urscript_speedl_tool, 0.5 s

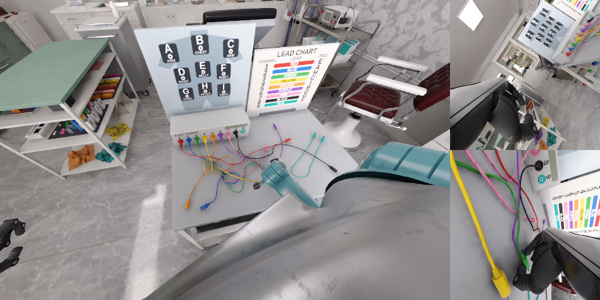R 249 599 342, 53 85 1, -1 -1 100, 12, tips 16 28 107, 17 66 108, 6 43 74. L -488 417 53, -25 83 49, -3 50 -86, 13, tips 18 -27 107, 17 -67 108, 7 -43 74. Base. Head -33 52. Camera 598, 0 79 62, 100 0 0

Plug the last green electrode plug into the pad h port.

speedl(in_tool([0.000, 0.001, 0.000, 0.00, 0.00, 0.00]), a=5) # right
rq_move(255) # right
set_thumb([0.001, 0.012, -0.005]) # right
set_index([0.002, -0.011, -0.006]) # right
set_middle([0.000, 0.000, -0.013]) # right
speedl(in_tool([0.000, 0.000, 0.000, 0.00, 0.00, 0.00]), a=5) # left
rq_move(222) # left
set_thumb([0.000, 0.000, 0.000]) # left
set_index([0.000, 0.000, 0.000]) # left
set_middle([0.000, 0.000, 0.000]) # left
set_base([0.000, 0.000, 0.000])
set_head([0.00, 0.00])
